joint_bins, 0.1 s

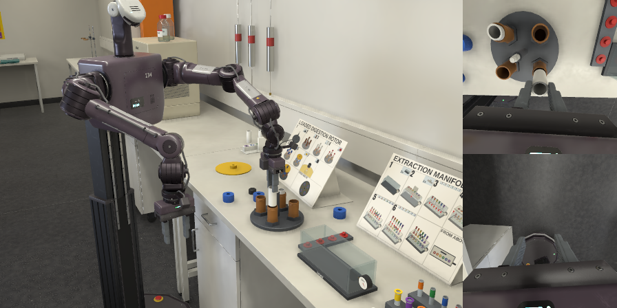R joints 98 40 -125 76 -62 13 -31, 556 -305 142, 0 0 -100, -37 -93 0, 53. L joints 91 9 -115 46 -72 17 6, 629 133 163, 0 1 -100, 83 -56 0, 28. Torso joints 928. Base. Camera 1409 -1191 810, -56 77 -32, 81 58 -2

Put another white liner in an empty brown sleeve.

128 128 128 128 128 128 128 122 127 128 128 128 129 128 128 0 128 128 128 128
